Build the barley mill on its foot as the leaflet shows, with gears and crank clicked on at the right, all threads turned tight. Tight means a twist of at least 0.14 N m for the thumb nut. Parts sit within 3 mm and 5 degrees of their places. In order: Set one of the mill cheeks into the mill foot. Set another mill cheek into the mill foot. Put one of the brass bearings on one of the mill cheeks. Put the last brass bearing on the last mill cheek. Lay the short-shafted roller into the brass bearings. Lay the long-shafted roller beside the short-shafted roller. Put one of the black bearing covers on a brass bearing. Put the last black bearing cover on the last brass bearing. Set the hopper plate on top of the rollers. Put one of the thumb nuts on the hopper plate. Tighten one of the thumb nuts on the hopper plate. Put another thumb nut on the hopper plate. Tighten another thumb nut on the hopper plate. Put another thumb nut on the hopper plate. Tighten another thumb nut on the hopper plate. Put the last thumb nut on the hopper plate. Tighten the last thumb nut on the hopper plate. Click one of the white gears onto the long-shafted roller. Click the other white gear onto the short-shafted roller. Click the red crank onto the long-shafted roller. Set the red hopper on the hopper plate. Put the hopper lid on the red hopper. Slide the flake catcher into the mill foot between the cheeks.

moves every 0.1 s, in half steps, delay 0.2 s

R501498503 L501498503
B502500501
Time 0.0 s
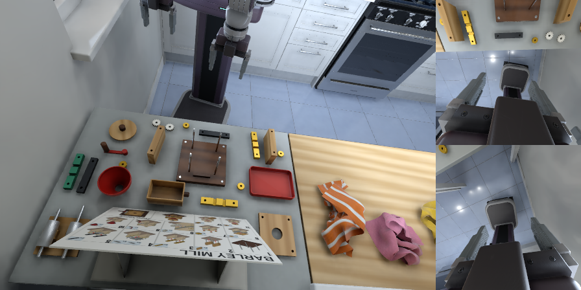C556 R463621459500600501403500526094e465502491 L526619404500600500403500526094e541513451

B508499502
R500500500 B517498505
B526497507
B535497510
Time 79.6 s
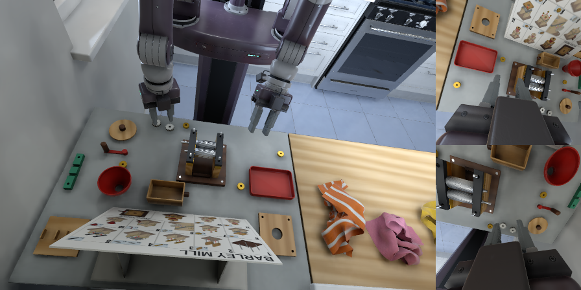C556 R477632357500600501409501459036e480514391 L550626347484586452402482500036e562508387

R427482490500470500500
R438484493502476501500
R454488494501482503500
R466492496501486503500
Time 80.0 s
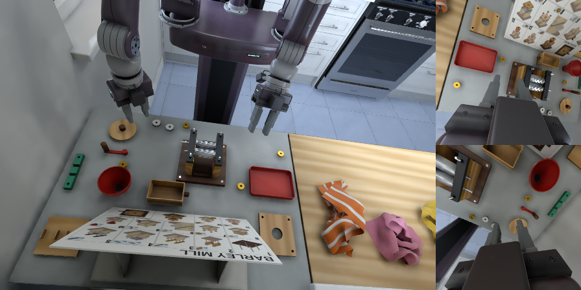C556 R461628354501600501421501439036e471513392 L550626348484586452402482500036e562508387

R483494498499492502500
hold
hold
hold
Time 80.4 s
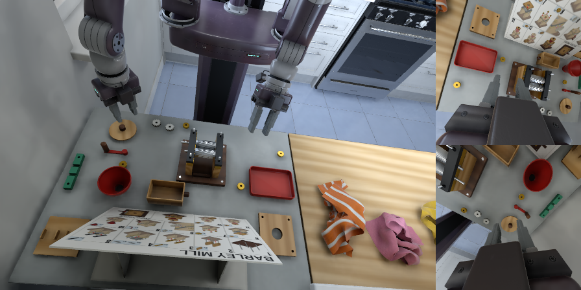C556 R455627353500600501426501433036e467514392 L549626347484586452402482500036e562508387

hold
hold
B504500500
B516501500
L501500498 B530502500
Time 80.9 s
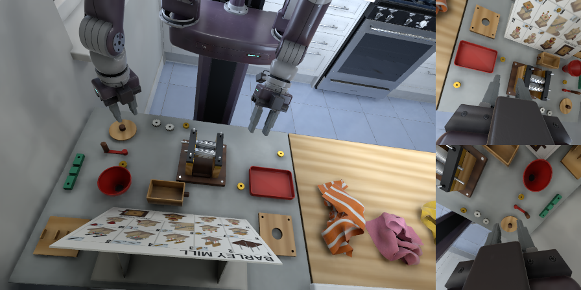C556 R455627353500600501426501433036e468513393 L550626347484586452402482500036e562508387

B538502500
B536502500
B524502500
hold
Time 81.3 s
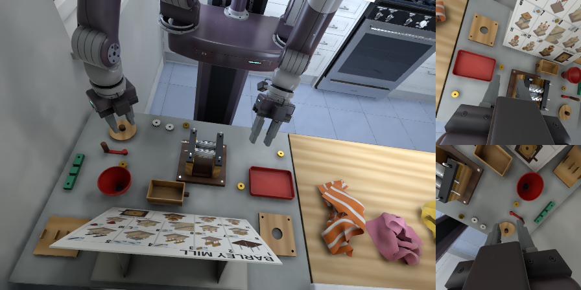C556 R455627341500600501426501433036e468514382 L550626335484586452402482500036e562508377

hold
hold
hold
hold
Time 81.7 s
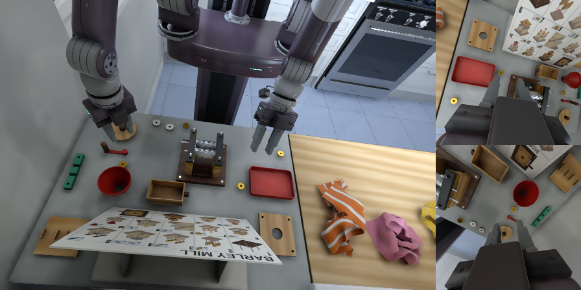C556 R455626338500600501426500433036e468513377 L550625332484586452402482500036e563507371

R502504492
hold
hold
L501496507
